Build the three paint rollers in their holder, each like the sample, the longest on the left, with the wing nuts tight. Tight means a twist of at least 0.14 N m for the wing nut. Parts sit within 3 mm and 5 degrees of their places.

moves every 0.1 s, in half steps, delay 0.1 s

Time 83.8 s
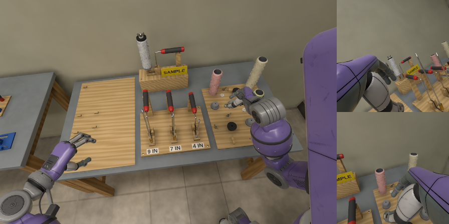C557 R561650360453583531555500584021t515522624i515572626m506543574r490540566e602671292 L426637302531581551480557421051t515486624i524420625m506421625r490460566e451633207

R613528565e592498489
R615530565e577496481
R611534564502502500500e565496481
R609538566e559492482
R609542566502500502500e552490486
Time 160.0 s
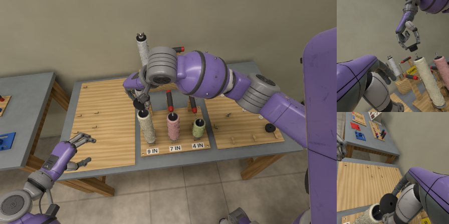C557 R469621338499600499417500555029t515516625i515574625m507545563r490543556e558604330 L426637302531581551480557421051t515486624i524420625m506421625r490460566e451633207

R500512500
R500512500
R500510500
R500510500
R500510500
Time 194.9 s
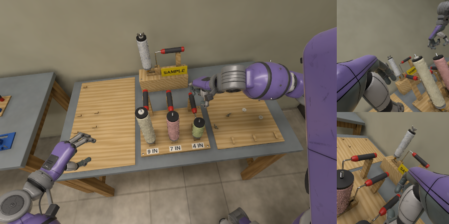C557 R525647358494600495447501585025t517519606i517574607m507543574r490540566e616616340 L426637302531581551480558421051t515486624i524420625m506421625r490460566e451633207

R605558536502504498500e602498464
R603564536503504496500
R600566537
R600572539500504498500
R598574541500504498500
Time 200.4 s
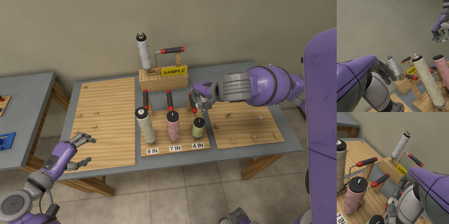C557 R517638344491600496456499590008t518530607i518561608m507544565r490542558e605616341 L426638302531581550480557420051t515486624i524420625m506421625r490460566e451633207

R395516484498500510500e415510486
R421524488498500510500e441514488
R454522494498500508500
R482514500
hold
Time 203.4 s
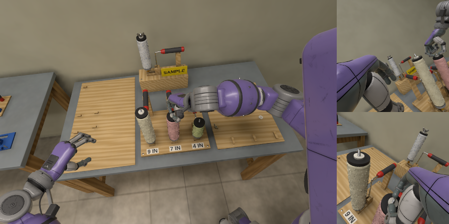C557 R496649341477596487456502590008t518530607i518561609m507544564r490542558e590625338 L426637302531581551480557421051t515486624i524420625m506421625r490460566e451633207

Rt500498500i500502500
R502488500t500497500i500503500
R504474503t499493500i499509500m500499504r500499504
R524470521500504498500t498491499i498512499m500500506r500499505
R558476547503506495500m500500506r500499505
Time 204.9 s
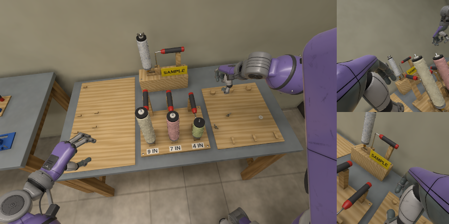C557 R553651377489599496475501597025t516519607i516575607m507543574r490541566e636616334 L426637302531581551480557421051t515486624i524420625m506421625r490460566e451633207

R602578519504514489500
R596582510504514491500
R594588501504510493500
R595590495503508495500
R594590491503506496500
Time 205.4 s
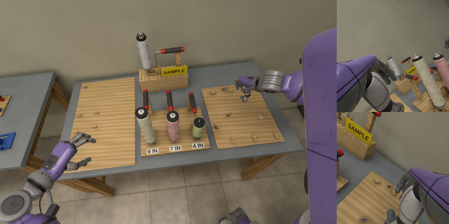C557 R577671380496600500484500599025t516519607i516575607m507543574r490541566e650616325 L426637302531581551480557421051t515486624i524420625m506421625r490460566e451633207

R595592487501504496500
R593592487
R593594485
R590590482
R584586481500502500500
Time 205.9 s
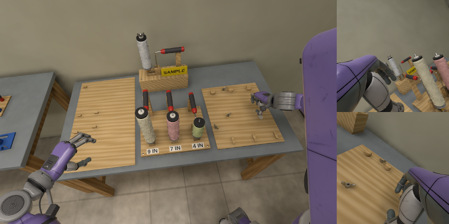C557 R605698376498600500487499599025t516519607i516575607m507543574r490541566e662611315 L426637302531581551480557421051t515486624i524420625m506421625r490460566e451633207

R563572484500502498500
R535554491500502498500
R513532497
R504514499502502498500
hold
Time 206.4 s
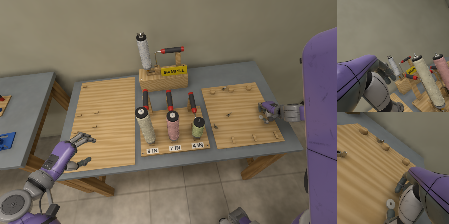C557 R614711374499600501488499599025t516519607i516575607m507543574r490541566e662614313 L426637302531581551480557421051t515486624i524420625m506421625r490460566e451633207

hold
hold
hold
R500508502498500500500t500503500i500497500
R502516502t501504500i501495500e492506507
R502518500
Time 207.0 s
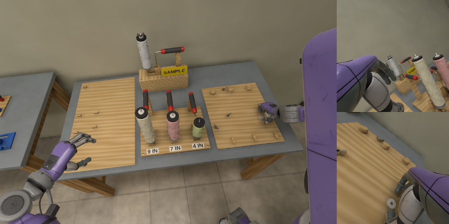C557 R614712374500600501489499599023t516521607i517573607m507543574r490541566e662614313 L426637302531581551480557421051t515486624i524420625m506421625r490460566e451633207

R502514502t500502500i500495500
R500512498i500495501
Rt500503500
Ri501495500
Rt501504500i501495500
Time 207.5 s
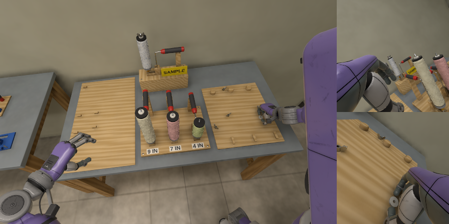C557 R615715374500600501489499599015t517525607i517566608m507543574r490541566e661616314 L426637302531581551480557421051t515486624i524420625m506421625r490460566e451633207

Rt501504500i501495500
Ri500495500
Rt500503500i500495500
Rt500503500i500495500
Rt500501499i500499499m500500499
R500500500t500503498i501497498m500500497r500500498
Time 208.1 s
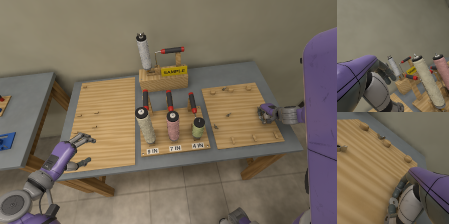C557 R615714374500600501489499599008t518529607i518560608m507543574r490541566e661616314 L426637302531581551480557421051t515486624i524420625m506421625r490460566e451633207

R500492500r500500497
R500478502t500504498i501495498m500500497
R498462502m500500497r500500497
R490448500500500502500
R465430501499498504500m500500497r500500497
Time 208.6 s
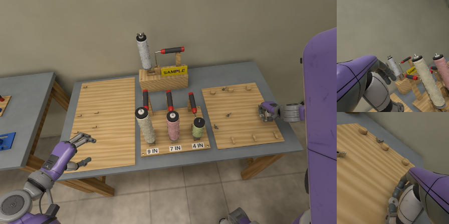C557 R614707374499600501489499599007t518530607i518561608m507544569r490541561e663611314 L426637302531581551480557421051t515486624i524420625m506421625r490460566e451633207

R440414502499496504500
R418416501499494504500m500500497r500501497
R406424501499496504500
R396432499497496504500
R391436496497496504500i501494497m500501498r500501499
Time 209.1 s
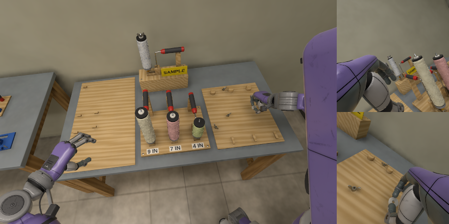C557 R591686374496600500485500599007t518531607i518561609m507544566r490542558e660611317 L426637302531581550480557420051t515486624i524420625m506421625r490460566e451633207

R388438491499494506500e451534539
R386440486499494506500e444532541
R393446474499494506500e441532539
R394448459499494506500e437532536
R397456446499494506500e431532535
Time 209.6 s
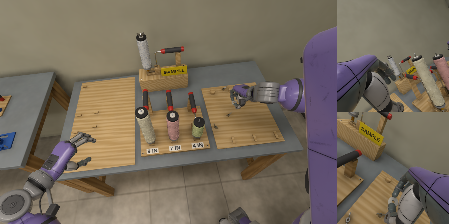C557 R565672369491600498480500598008t518531607i518561609m507545564r490542557e649618325 L426637302531581550480557420051t515486624i524420625m506421625r490460566e451633207

R397462438499496506500e424534533
R398472432499496504500e412536531
R398474432499494504500e404532527
R401478434499494506500e403528523
R408482440499494506500e407524515
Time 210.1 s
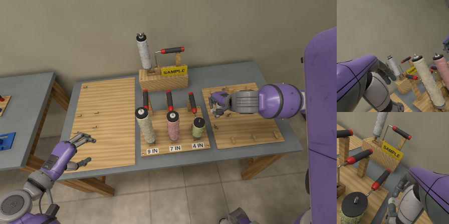C557 R537663352487599497476500597008t518531607i518561609m507545564r490542557e627627333 L426637302531581550480557420051t515486624i524420625m506421625r490460566e451633207

R434492455499494506500e435518507
R461500473499494506500
R484506488
hold
hold
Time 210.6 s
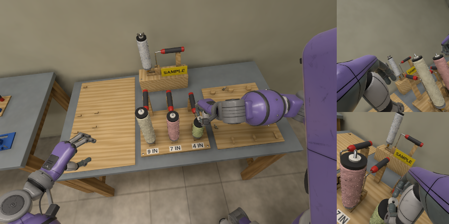C557 R524661344483598496472499596008t518531607i518561609m507545564r490542557e612631335 L426637302531581551480557421051t515486624i524420625m506421625r490460566e451633207

hold
R502500500499500504500
R502502500500500508500
R502504500499500514500
R504506501498500520500
R504506501498500520500
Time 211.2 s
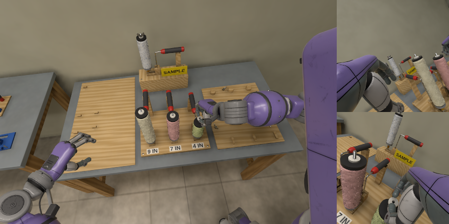C557 R524662344476597495472498596008t518531607i518561609m507545564r490542557e617633334 L426637302531581551480557421051t515486624i524420625m506421625r490460566e451633207

R504504501498500518500
R500504500498500512500
R500510500499500504500
R500512500
R500512500
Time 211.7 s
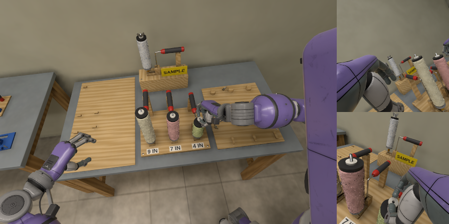C557 R524664344465594494472496596008t518531607i518561609m507545564r490542557e622635332 L426637302531581551480557421051t515486624i524420625m506421625r490460566e451633207

R500512500
R500512500
R500512500
R500512500
R500512500t499502499
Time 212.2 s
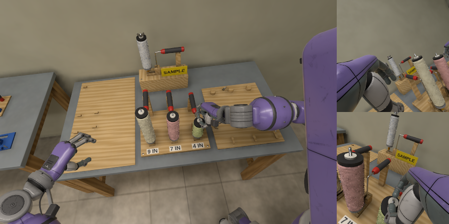C557 R524667344465594494472496596008t518531607i518561609m507545564r490542557e623636331 L426637302531581551480557421051t515486624i524420625m506421625r490460566e451633207

R500508500
hold
hold
R500500500
Rt500501499i501497499
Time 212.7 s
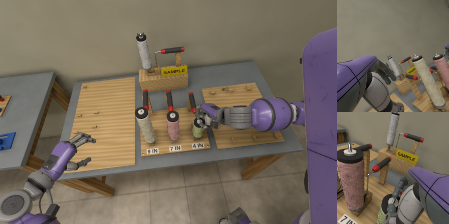C557 R524668344466594494472496596008t518530608i518561608m507545564r490542557e623636330 L426637302531581551480557421051t515486624i524420625m506421625r490460566e451633207

R500498500t500499500i500501500
hold
R500494500t500498500i499502500
R502484500t500495501i499507500m500499503r500499503
R509474504t499492499i499510499m500500506r500499505
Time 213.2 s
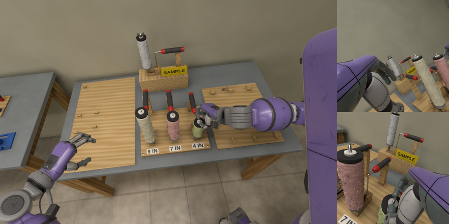C557 R524668344465594494472496596009t518529607i518562608m507545564r490542557e623636331 L426637302531581551480557421051t515486624i524420625m506421625r490460566e451633207

R538488514501496494500t499495499m500500506r500499505e536472501
R570510529504492491500m500500506r500499505e571462492
R592528540505490487500r500499504e590456482
R601536546503490484500m499500503
R599540553504488482500
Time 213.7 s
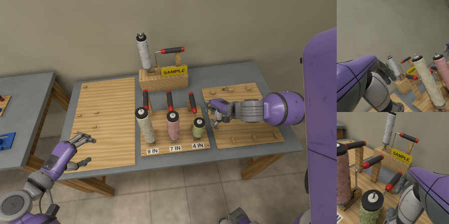C557 R537668349472596495468496595021t517522607i517572607m507544573r490540565e635629329 L426637302531581551480557421051t515486624i524420625m506421625r490460566e451633207

R592548558506486481500m500500501
R577560563506486479500
R562572564506486481500
R554586562506488483500
R547592557505490487500
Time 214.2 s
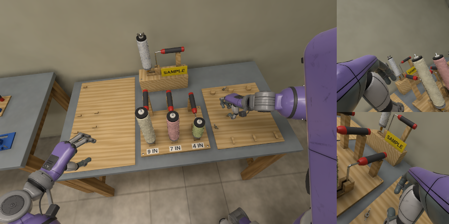C557 R561683365489599497455498589021t517522607i517572607m506544574r490540566e649621324 L426637302531581551480557421051t515486624i524420625m506421625r490460566e451633207

R541594549504492489500e487520501
R534588542504494491500
R521570527503496495500
R510548512503498496500
R504524503
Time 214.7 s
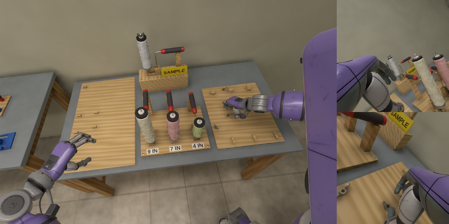C557 R571707378499600500449500586021t517522607i517572607m506544574r490540566e645628324 L426637302531581550480557420051t515486624i524420625m506421625r490460566e451633207

hold
hold
hold
R500512502t501503499i500498500
R502524502t501505500i500495501
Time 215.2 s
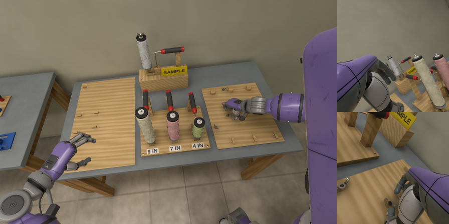C557 R572709378500600500449500586020t517523607i517571607m506544574r490540566e644629324 L426637302531581551480557421051t515486624i524420625m506421625r490460566e451633207

R502528500i500495500
R500522500i500495500
R498512500i501495500
R500504500t500501500i501495500
Rt500502500i501495500
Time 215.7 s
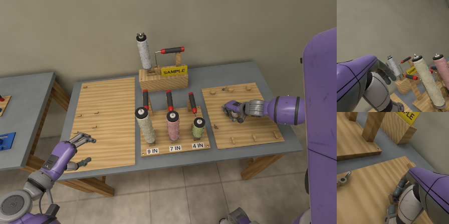C557 R572714378500600500449500586011t518528607i518563608m506544574r490540566e642632323 L426637302531581551480557421051t515486624i524420625m506421625r490460566e451633207

Rt500503500i500495500
Rt500504500i500495500
Rt500504500i500495500
Rt500504500i501495500
Ri500499500
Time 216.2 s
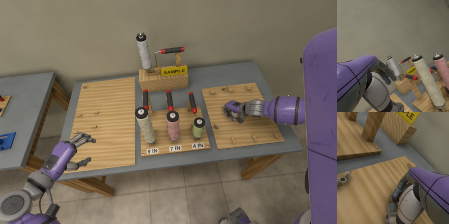C557 R572714378500600500449500586003t517532607i518557609m506544574r490540566e643632323 L426637302531581551480557421051t515486624i524420625m506421625r490460566e451633207

R500500500498500500500t500501498i500498498
R500498500t501503497i501495497m500500497r500500498
R500484500t501505497i502493496r500500497
R498462500500496500500m500500497
R491434494500490500500t500506497i501492496m500500497r500500497
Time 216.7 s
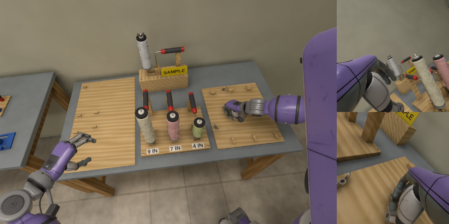C557 R572710378500600500448500585003t518533607i519557608m507544571r490540563e644629324 L426637302531581551480557421051t515486624i524420625m506421625r490460566e451633207

R480412488500484500500m500500497r500500497
R464400476500484500500m500500497
R450400467500486500500m500500497r500501497e503464513
R440406457500490500500
R429410448498490500500m500500497r500501497
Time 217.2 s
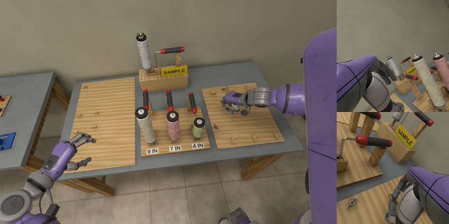C557 R563688372500600501438499579003t518533607i518557609m507544567r490541559e647621326 L426637302531581551480557421051t515486624i524420625m506421625r490460566e451633207

R425424439498486500500
R421430437500480500500m500500497r500501498
R418440434500472500500
R412444433498464500500e442498531
R417454440498458500500
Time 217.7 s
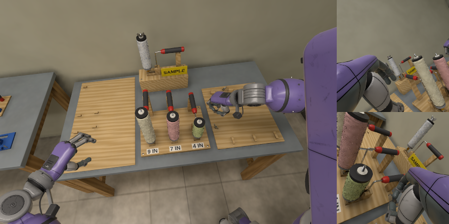C557 R542668355500600500424500565003t518533607i518557609m507544563r490542556e638621331 L426637302531581550480557420051t515486624i524420625m506421625r490460566e451633207

R423462447500452500500
R439472461500452500500
R457482473500456502500
R477494485498468502500
R491504494498480500500
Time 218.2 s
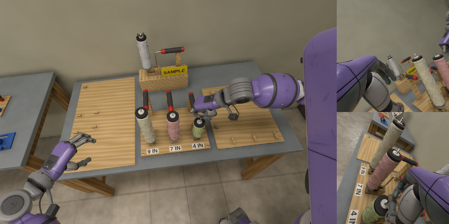C557 R525660344500600500404500529003t518533607i518557609m507544563r490542556e624620337 L426637302531581550480557420051t515486624i524420625m506421625r490460566e451633207

R498506500500492500500
hold
hold
hold
R500504502
R498508502504500503500
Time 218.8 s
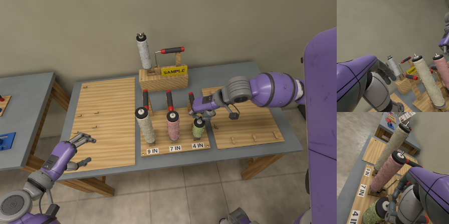C557 R525661344500600500403500524003t518533607i518557609m507544563r490542556e623620337 L426637302531581551480557421051t515486624i524420625m506421625r490460566e451633207

R498510500505500503500
R500510500
R500510500
R500512502t499505497i502491495m500501500r500501500
R500512500
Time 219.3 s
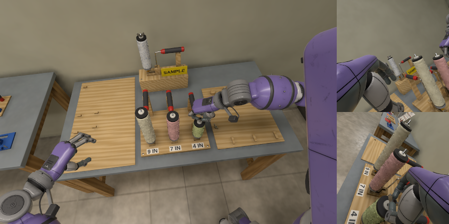C557 R524664344499600503403498524003t518533607i518557609m507544563r490542556e623621337 L426637302531581551480557421051t515486624i524420625m506421625r490460566e451633207

R500512500
R500512500
R500512500
hold
R500500500
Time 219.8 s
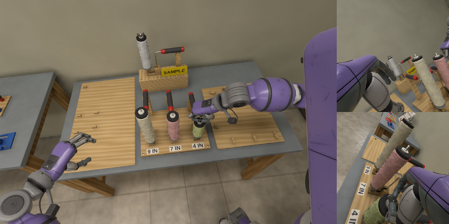C557 R524667344499600502403498524003t518533607i519557609m507545563r490543556e624623336 L426637302531581551480557421051t515486624i524420625m506421625r490460566e451633207

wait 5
Ri501493496
Rt500502499i500497498
Rt500499500i500501500
hold
Rt500497500i500502500
Rt500497500i500503500
Ri500504500m500500501r500499501
Rt500501500i499504500m500499505r500498505
Ri499502499m500498507r500499505
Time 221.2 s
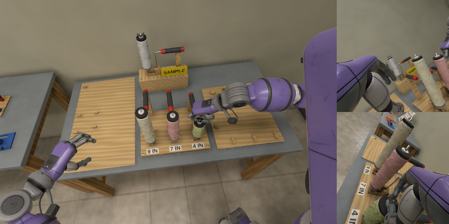C557 R524667344499600502403498524009t518529607i519561609m507545564r490543557e623623336 L426637302531581551480557421051t515486624i524420625m506421625r490460566e451633207

R502498502495516493500t500502499m500499507r500499505
R504496503491536486500m500500506r500499505
R504496503488564481500r500499504
R502496500486588481500r500499503
R500496498488600487500
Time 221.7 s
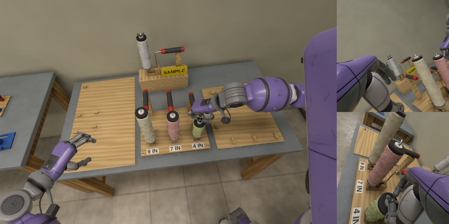C557 R526666344509599493417511555007t518531606i518563608m507543573r490541565e615624338 L426637302531581550480557420051t515486624i524420625m506421625r490460566e451633207

R502498498493596492500m500500501e442512502
R502500498496596497500
R500500498500596498500e439510499
R499500496500596498500e439482508
R499500496500596498500e440454514
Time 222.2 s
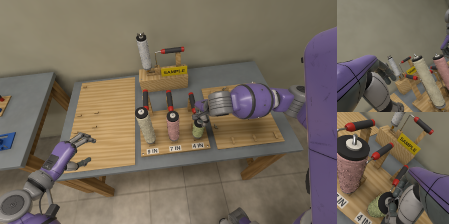C557 R526666343501598482492518598007t517531606i518563608m507543574r490540566e600625338 L426638302531581550480557420051t515486624i524420625m506421625r490460566e451633207

R500500498500596500500e442442514
R500500498500592500500i500499500e447438511
R500496500500526498500e478414516
R500494502500444498500e525404519
R504492503500398500500
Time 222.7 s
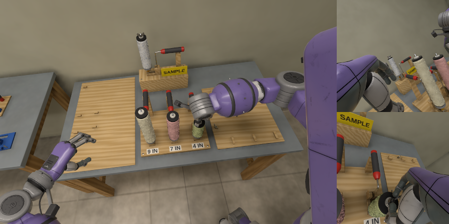C557 R525665343492599485543517589007t517531606i518562608m507543574r490540566e593606343 L426637302531581551480557421051t515486624i524420625m506421625r490460566e451633207

R502488502498386500500
R499486504500380500500
R498484502500382500500
R498486502500382500500e564484497
R498488502500382502500e554484495
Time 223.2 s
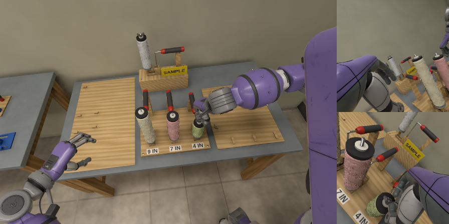C557 R526663344509598484454518587007t518531606i518562608m507543574r490540566e608601343 L426637302531581551480557421051t515486624i524420625m506421625r490460566e451633208

R498492502500388502500
R496496501500392502500
R496500501500396502500
R496498501500398502500
R496500499500398500500
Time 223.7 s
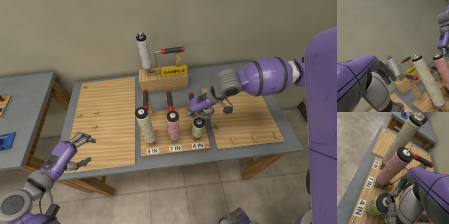C557 R525661344518598501402518497007t518531606i518562608m507543574r490540566e614601343 L426637302531581551480557421051t515486624i524420625m506421625r490460566e451633207

R496500499500392500500
R498502498500386500500e442506504
R498504498500384500500
R498510498500382500500e418504499
R498518498500382498500e418508493
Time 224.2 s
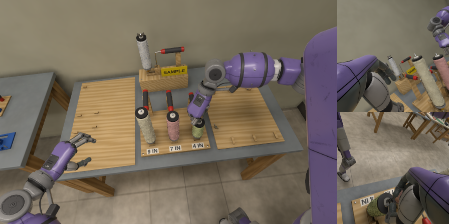C557 R525661345510598514442517420007t518531606i518562608m507543574r490540566e602603344 L426637302531581550480557420051t515486624i524420625m506421625r490460566e451633207

R498522498500412498500e438508493
R500518500500496498500e494508499
R502512502502576498500e548504504
R503504505502610500500e573498505
R504502503500618502500
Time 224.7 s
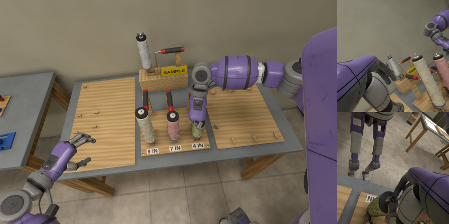C557 R524665344505598517471518406007t518531606i518562608m507543574r490540566e595605343 L426637302531581551480557421051t515486624i524420625m506421625r490460566e451633207

R501500504500620502500
R501500504500614502500e560478498
R502500502500608502500
R502500502500600502500
R502500502500598502500
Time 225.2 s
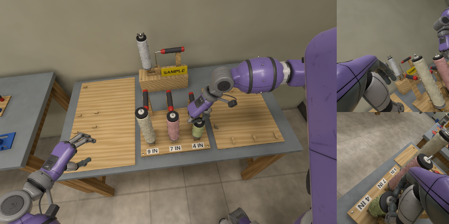C557 R525666344518598504404518479007t517531606i518562608m507543574r490540566e612601343 L426637302531581551480557421051t515486624i524420625m506421625r490460566e451633207

R502500502500598502500
R502500500500600502500
R502500500500608500500t500501500e477502503
R502500498500616500500
R500500498500618500500e442506504
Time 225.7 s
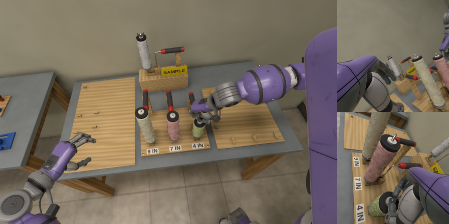C557 R526666344512598487433518572007t517531607i518562608m507543574r490540566e610601343 L426637302531581551480557421051t515486624i524420625m506421625r490460566e451633208

R500500498500614500500t501501500
R500500498500616500500e427512499
R501500496500596500500
R500500498500550498500
Rt501502499
